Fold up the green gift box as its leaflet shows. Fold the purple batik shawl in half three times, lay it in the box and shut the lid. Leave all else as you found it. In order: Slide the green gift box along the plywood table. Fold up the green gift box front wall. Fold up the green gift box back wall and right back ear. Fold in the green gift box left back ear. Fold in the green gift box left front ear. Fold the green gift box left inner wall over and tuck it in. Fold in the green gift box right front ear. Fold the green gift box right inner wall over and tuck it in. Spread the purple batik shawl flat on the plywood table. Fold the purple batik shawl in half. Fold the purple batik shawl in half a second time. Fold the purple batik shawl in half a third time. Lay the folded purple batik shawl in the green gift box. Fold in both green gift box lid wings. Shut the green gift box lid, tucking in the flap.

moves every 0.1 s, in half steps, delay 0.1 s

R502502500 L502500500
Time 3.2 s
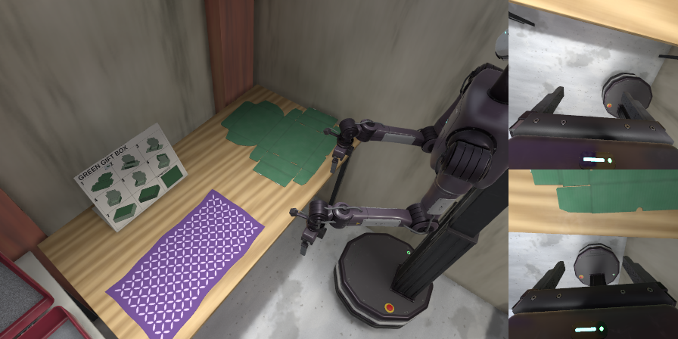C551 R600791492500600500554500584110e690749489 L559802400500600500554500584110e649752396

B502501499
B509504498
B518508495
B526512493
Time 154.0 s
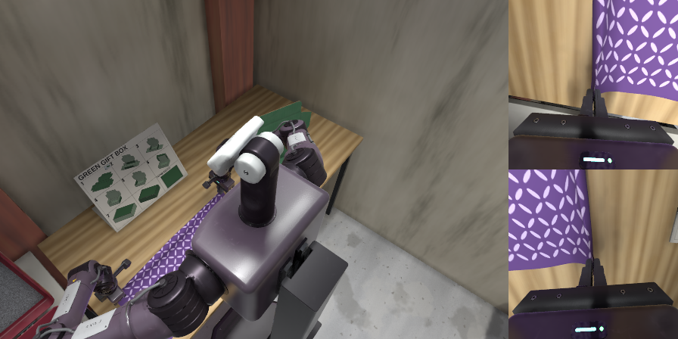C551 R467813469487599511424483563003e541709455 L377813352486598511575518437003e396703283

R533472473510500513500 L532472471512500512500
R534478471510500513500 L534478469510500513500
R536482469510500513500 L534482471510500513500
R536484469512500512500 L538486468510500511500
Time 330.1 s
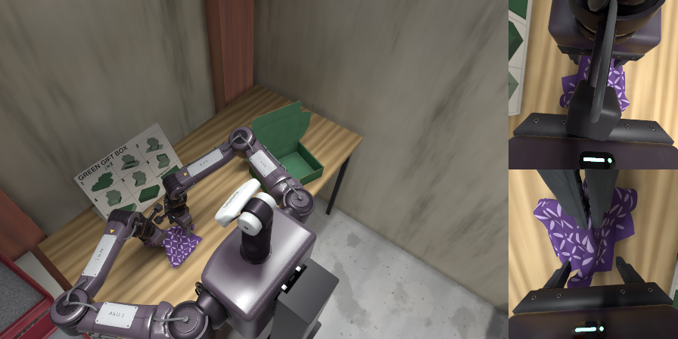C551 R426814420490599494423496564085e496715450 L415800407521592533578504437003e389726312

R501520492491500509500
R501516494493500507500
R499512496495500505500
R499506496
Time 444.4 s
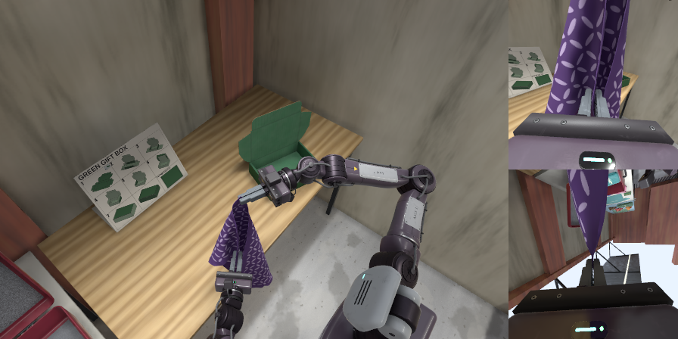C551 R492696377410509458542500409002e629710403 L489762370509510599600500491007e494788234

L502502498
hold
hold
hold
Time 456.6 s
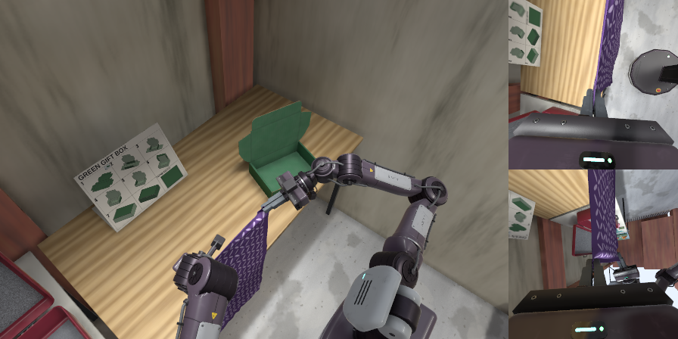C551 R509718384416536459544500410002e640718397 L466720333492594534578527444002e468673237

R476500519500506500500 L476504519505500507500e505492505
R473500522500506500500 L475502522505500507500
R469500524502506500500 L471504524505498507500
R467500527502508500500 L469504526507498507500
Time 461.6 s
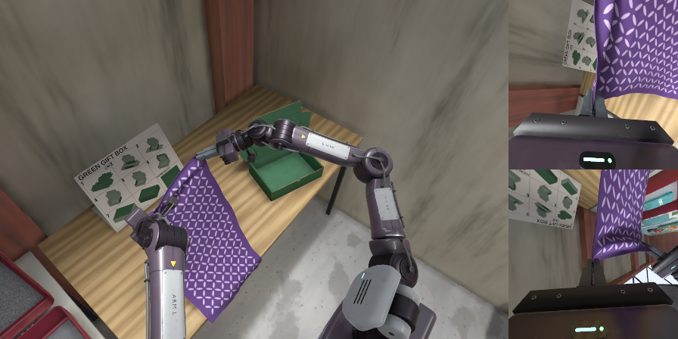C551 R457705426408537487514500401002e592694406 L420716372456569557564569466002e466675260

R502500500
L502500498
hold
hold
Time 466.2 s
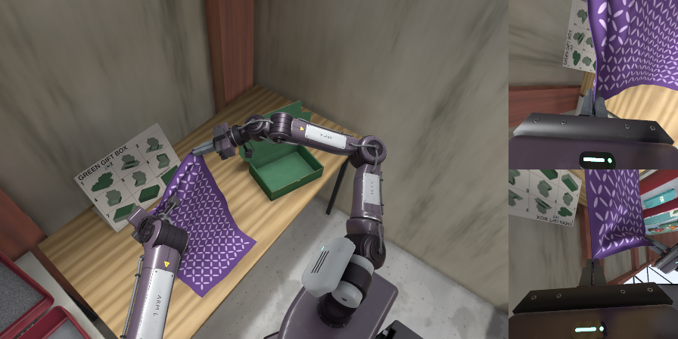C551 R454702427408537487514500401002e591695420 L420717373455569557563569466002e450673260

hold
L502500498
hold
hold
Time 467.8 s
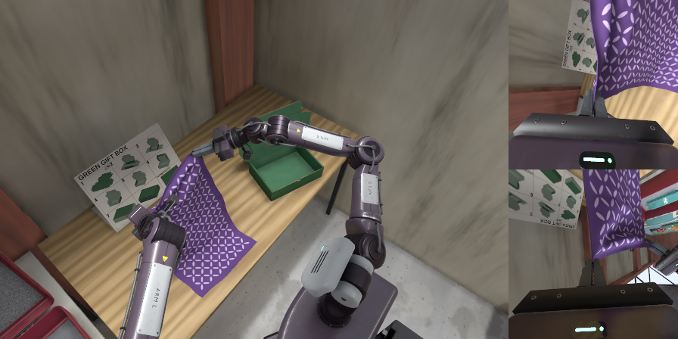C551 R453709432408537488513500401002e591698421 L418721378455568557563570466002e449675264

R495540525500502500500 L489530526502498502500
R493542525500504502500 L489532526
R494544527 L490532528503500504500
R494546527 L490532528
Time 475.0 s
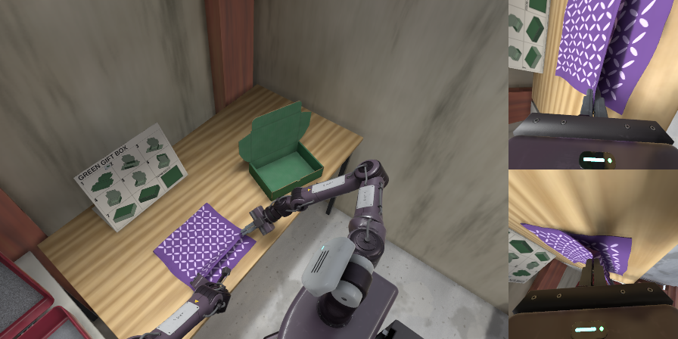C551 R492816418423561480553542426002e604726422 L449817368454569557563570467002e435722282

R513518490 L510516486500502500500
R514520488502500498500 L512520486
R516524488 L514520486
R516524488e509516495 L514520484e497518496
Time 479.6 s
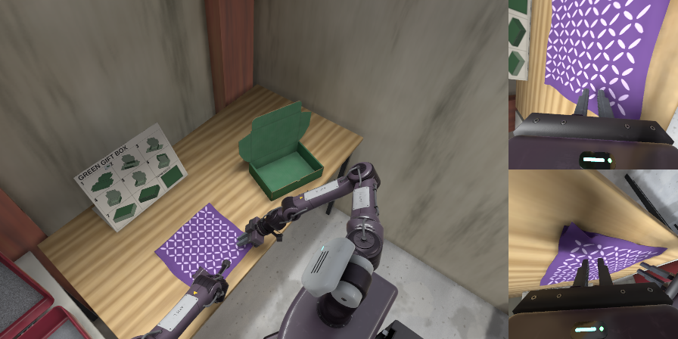C551 R488821409431573494493485401016e599730423 L452821373464577552568560459016e435728284

R502512500491514495500 L502512498
R500510500494510497500 L502510498
L502508498
R502502500
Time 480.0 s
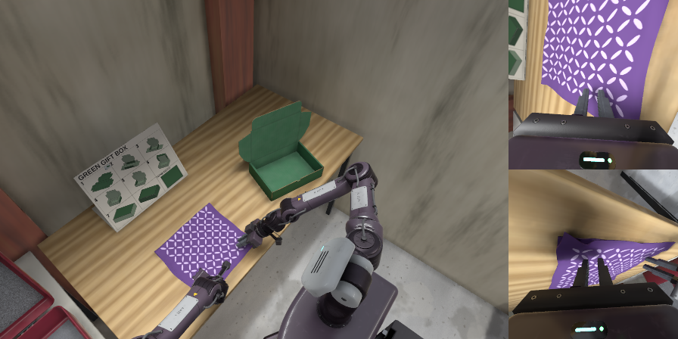C551 R488824409433574495482478404016e596731423 L452823373464577552568560459016e435729284

R502502498500500500500
R502502498
hold
L500502500
hold
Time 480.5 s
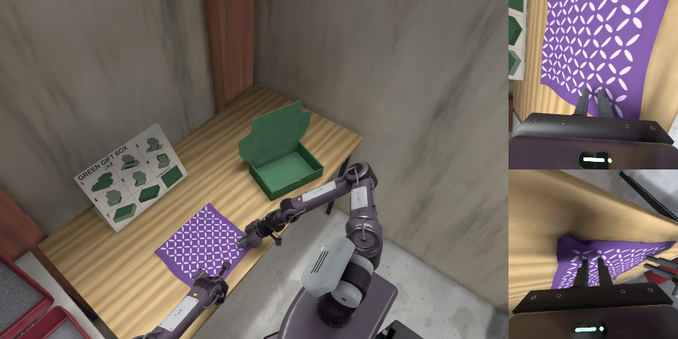C551 R488824410433574495482477404016e596731423 L452824373464577552568560459016e436729284

R500502498 L500502500
L500504500
L500504500
L500504500
hold
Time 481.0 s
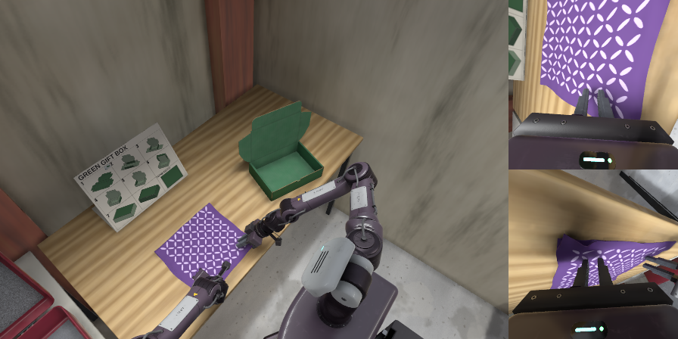C551 R488824409433574495482477404016e596731423 L452824374464577553568560459016e436730284

hold
R500504500
R500506500
hold
R502504498
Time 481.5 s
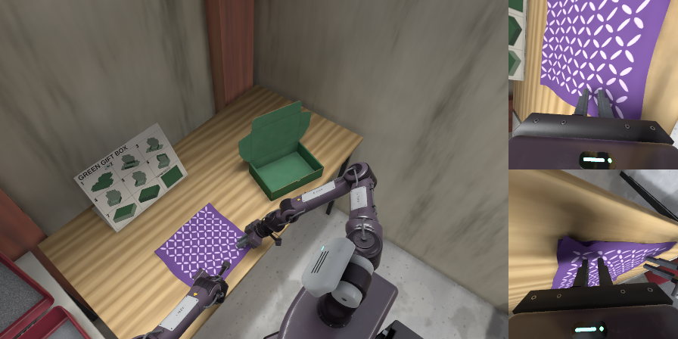C551 R487825410433574495482477404016e596731423 L452824374464577553568560459016e436730284

R505504495 L503502495
R509504491 L507502493
R512504488 L511502488
R514504488 L512502488
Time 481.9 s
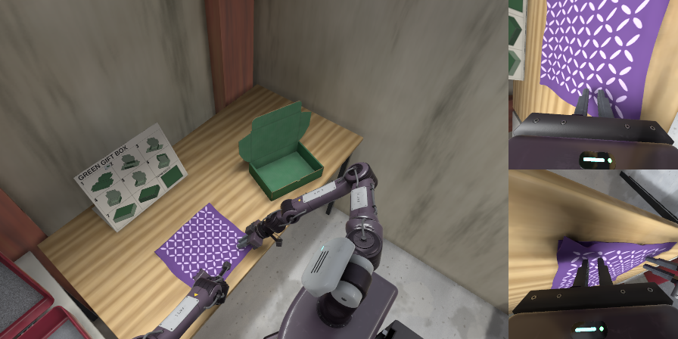C551 R489825408433574495482477404016e597731423 L453824373464577553568560459016e436730284

R514504486 L514502488
R514504486 L512502488
R511504490 L507502491
L503502495
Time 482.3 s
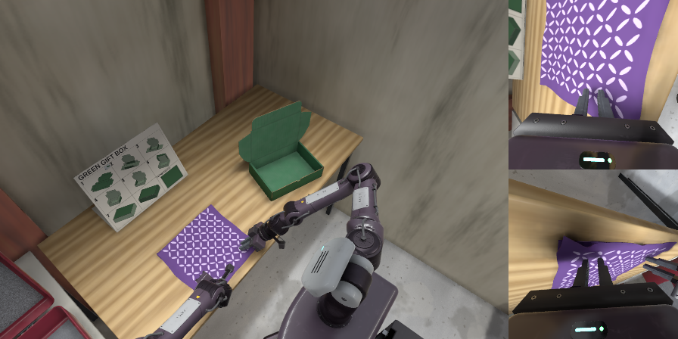C551 R491825406433574495482477404016e599731423 L456824371464577553568560459016e435730283

hold
hold
R505504495 L503502495
R509504491 L509502493
R516504486 L514502486
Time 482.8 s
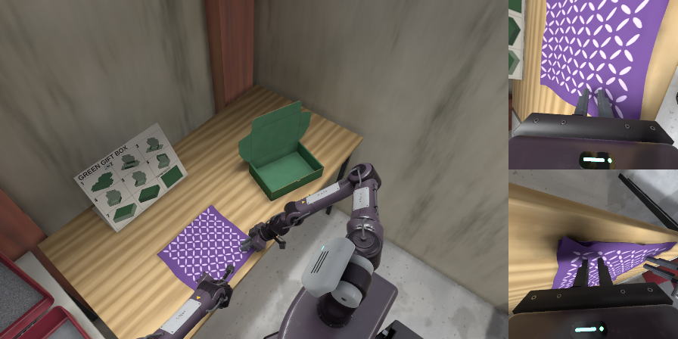C551 R492825406433574495482477404016e599731423 L456824370464577553568560459016e435731283

R522504481 L520502481
R525504478 L523502479e502500502
R529504474 L527502476
R531504474 L531502476
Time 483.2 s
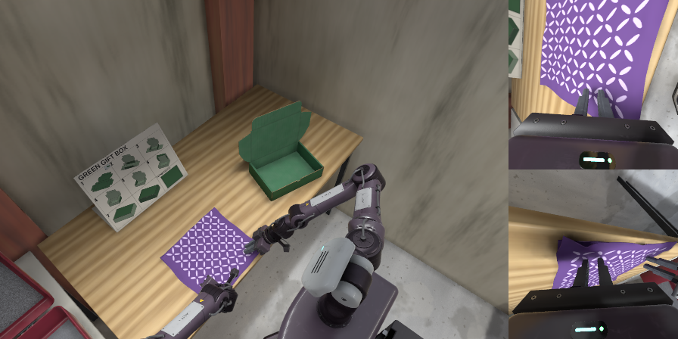C551 R497825402433574495482477404016e604731421 L462824366464577553568560459016e435731283

R529504474 L529502474
R525504476 L525502476
R522504481 L522502481
R518504483 L514502488
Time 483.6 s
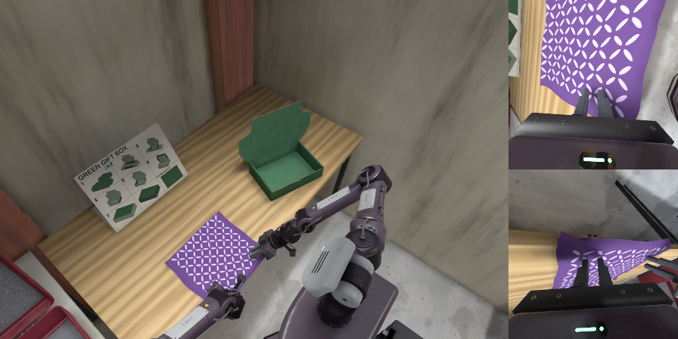C551 R502825398433574495482477404016e607730420 L467824361464577553568560459016e435733282

R513504490 L511502490
R507504493
hold
hold
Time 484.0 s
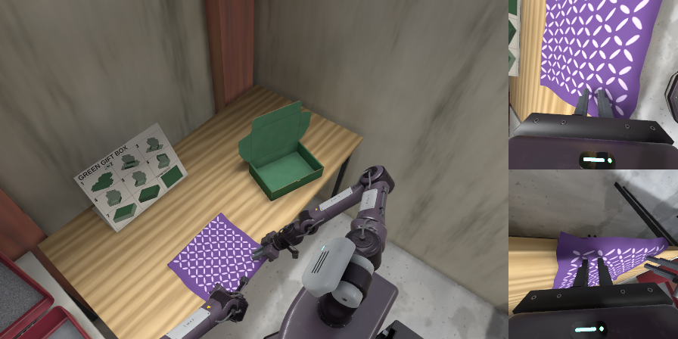C551 R503825396433574495482477404016e609730419 L468824360464577553568560459016e435734281

hold
hold
R504494501496504503500 L500496498500506502500
R507484507491508505500 L499488494503514506500e494462499
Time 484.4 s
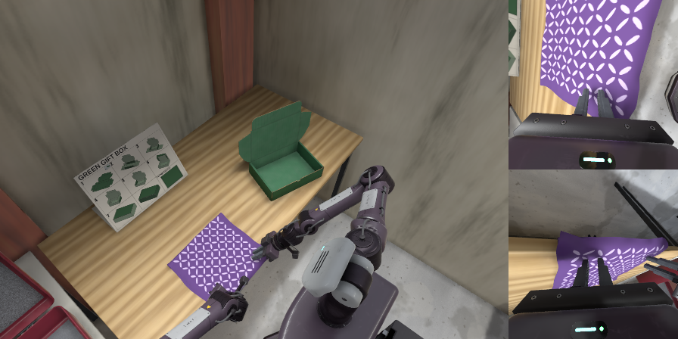C551 R504825396432574495481476405016e610730419 L468824360464577553567561458016e435733281

R509476509489508508500 L501480490505518507500
R509474509491508507500 L501476490505520507500e489454481
R508474511489510508500 L499476490505522507500e490462469
R508476511487510510500 L499478492505522507500e494468471
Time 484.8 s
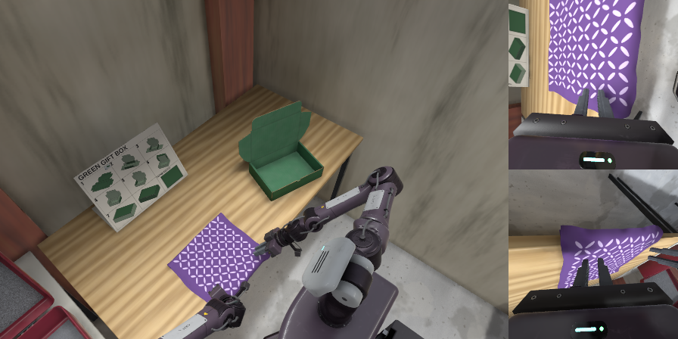C551 R506820398429570494476468408016e615728417 L468819358468573560558565451016e434725279

R508478511487512510500 L499480492505520507500e496472472
R509482507489510510500 L499482494505516505500e497478476
R505490503493506505500 Le498490488
R502498500 L500498498502502502500
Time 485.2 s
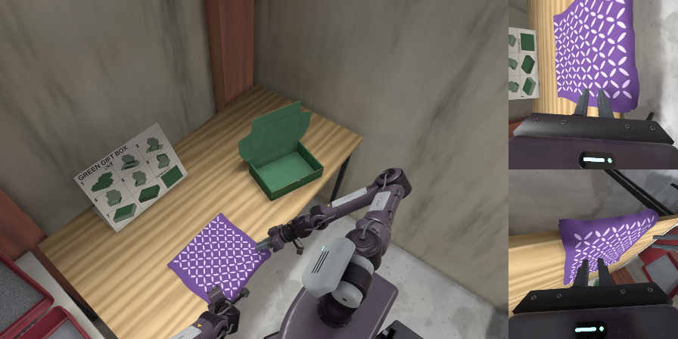C551 R507815401424564494472458414016e621726413 L468815357473570566548569446016e433719273

hold
hold
hold
R497502496 L497502496 B499499500
R493502495 L493502495 B498497500
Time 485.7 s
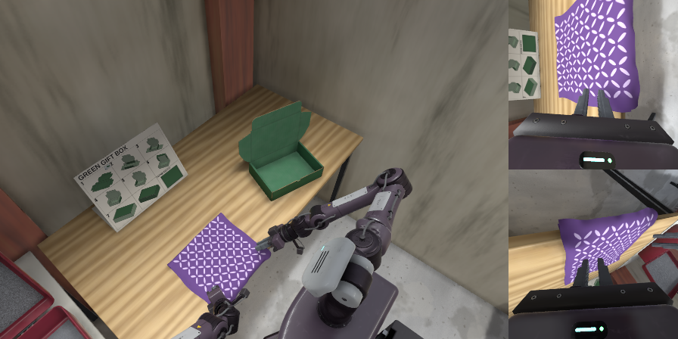C551 R507815401424564494472458414016e621726413 L468815357473569567547570446016e433719273

R489500495 L489502495 B497495500
R487500494 L487502494 B496493500
R483502492 L483500492 B495492500
R479502491 L479500491 B494491499
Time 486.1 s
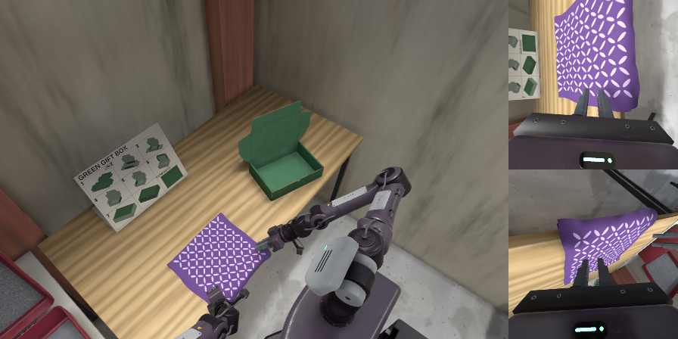C551 R507815401424564494472458414016e621727415 L468815357473570567548570446016e435718272

R477502491 L475502491 B493489499
R474502489 L472502490 B493488500
R473500492 L472500490 B492487500
R470500490 L472502490 B492487499
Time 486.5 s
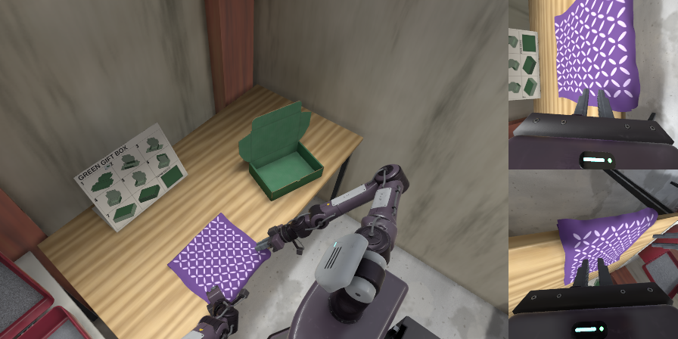C551 R507815401424564494471458414016e621729420 L467815357473569567548570446016e440716269

R472500488 L472502488 B492487500
R474502487 L472500488 B492488500
R474502489 L472500490 B492488500
R477500491e469502512 L477502491e499500476 B493489499
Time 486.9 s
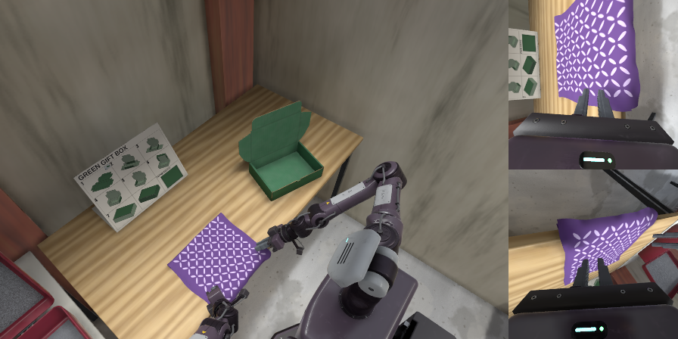C551 R507815401424565494471458414016e622731425 L467815357473570567547570446016e448714265

R479500493 L479502491e503506477 B494490500
R481500495 L481502493e501504476 B495492500
R485502492 L485500494 B496493500
R489500493 L491500493 B497495500
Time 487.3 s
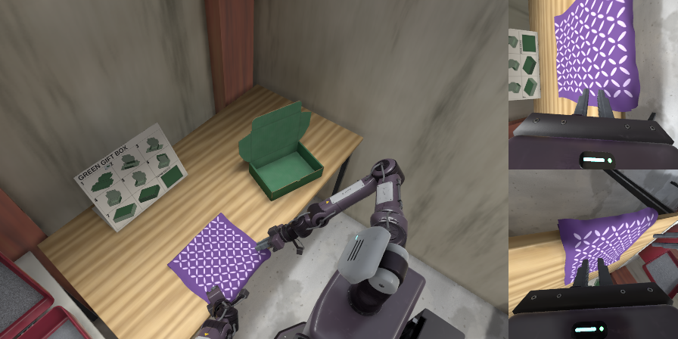C551 R507815401424565494471458414016e621731428 L467815357473570567547570446016e452715262

R494500497 L495502497 B498497500
L498502498
hold
hold
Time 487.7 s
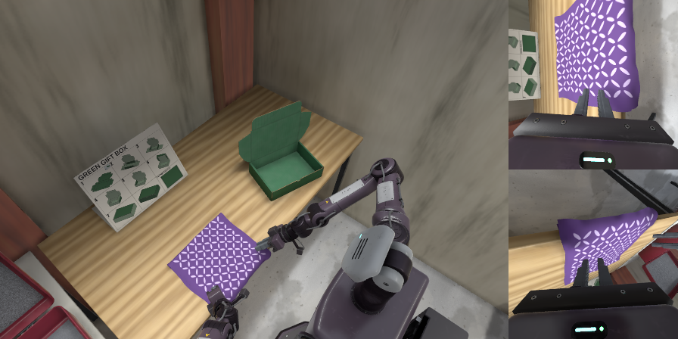C551 R507815401424564494471458414016e621732429 L468815357473569567547570446016e454715261

R506500499495506505540 L505500493505502503540e501516482
R512498498489512510540 L509498489509504507540e501526465
R516498498486514512540 L512496484509506507540e507530461
R518498498484514512539 L510496483509506509540e509530460
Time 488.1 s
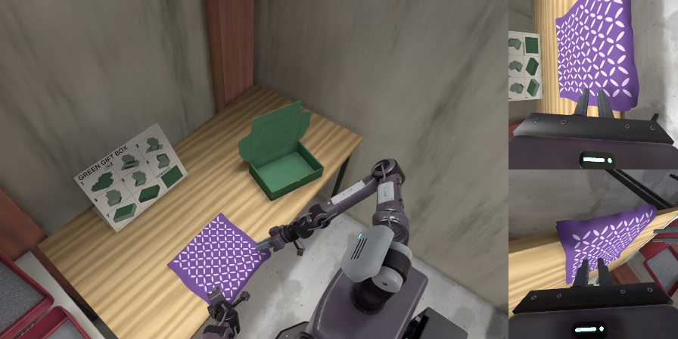C551 R508815401421562495469453417021e623732428 L468815356473567569545573448016e454718258

R520500495482516513500 L511500480511506509531e507534463
R522498495482518515500 L513500478514504510500e513536462
R523500493480518515500 L513498476514504512500e512536468
R527502492478518515500 L514500472514504512500e512536472
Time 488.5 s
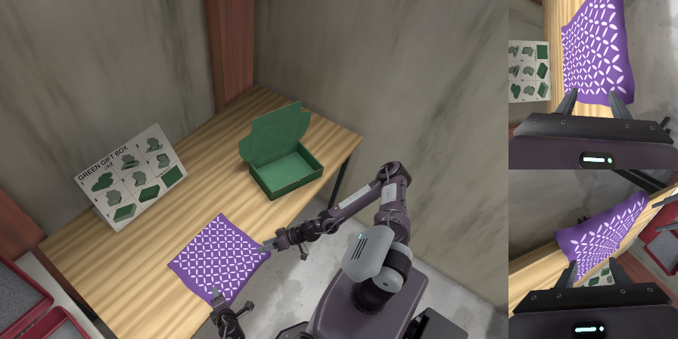C551 R512814400415553497465440429060e628733426 L471814352471559575538579452059e456725249

R533502489478520517500 L518502467516504510500e516538470
R538502485478522517500 L521504463516502512500e517542473
R542504482476522517500 L521504461516500512500e519544475
R540506482476520519500 L521506463516500512500e517542479
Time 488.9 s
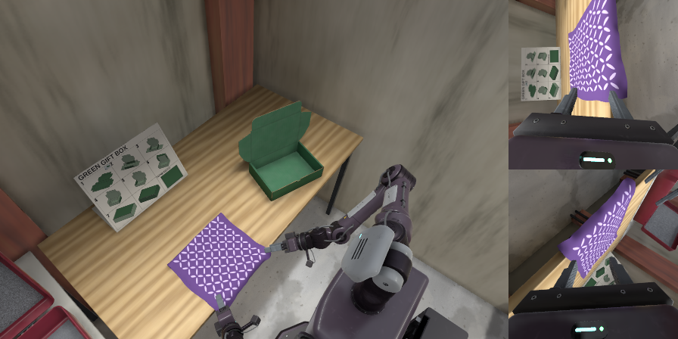C551 R519814398409542502463424446060e632736424 L474814345469548582529587460059e460733242

R534508485476520519500 L518508469516500512500e516540484
R527510490478518517500 L515510476514500512500e515540492
R521514491480516515500e497536490 L511514478514500512500e516540496
R517518494480516515500 L510518483514500510500e516542500
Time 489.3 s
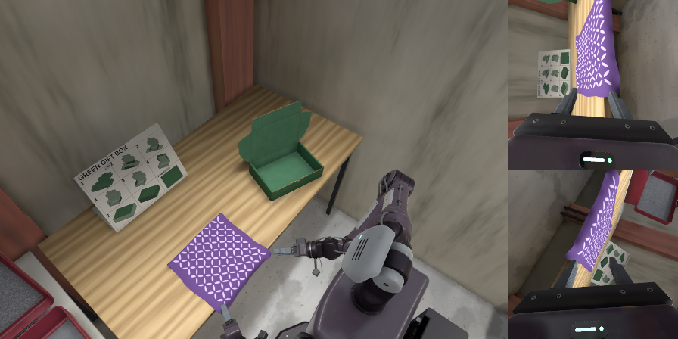C551 R527816395405530510469410469060e631743422 L478816337464534587520594471059e464744238

R516522496482514515500 L508522485514500510500e516542500
R512524496484512514500 L507522489511500509500e516540502
R508524497486512512500 L503524494509500509500e515536504
R506524499485510510500 L501524496509500507500e515534508
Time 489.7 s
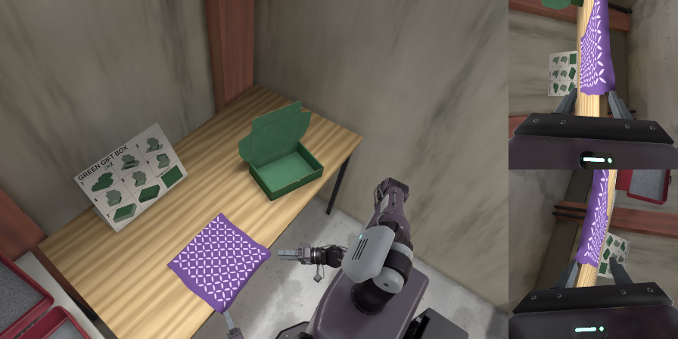C551 R530820394404522516475405483060e629750421 L480820335463525589514597479059e467751238

R504524499487508510500 L501524496507498505500e513530508
R504524499489508510500e494534483 L501522496505498505500e513528506
R504522499489508508500e501532482 L502522498505500505500e515526504
R504522497489508506500e500526482 L502522498505500505500e515524504
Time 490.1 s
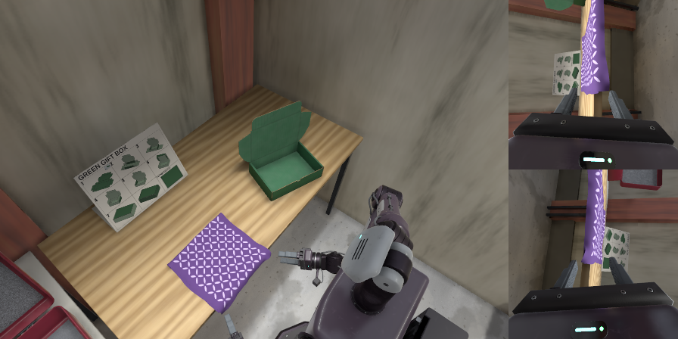C551 R530825394404516521483402496060e627759417 L480825334461517590508599485059e471759240

R502522498491506505500e498524484 L502522498e514522502
R502520500493504505500e500522486 L502520498502498502500e514520502
Re501514490
hold
